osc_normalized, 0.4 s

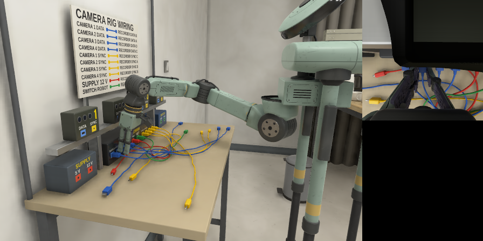R 781 156 52, 25 -1 -97, 0 -100 1, 17. Base. Camera 336 999 381, 25 -94 -23, -97 -26 0

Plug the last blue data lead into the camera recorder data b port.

[0.038, 0.003, 0.002, 0.000, 0.000, 0.000, 1.00, 0.000, 0.000, 0.000]
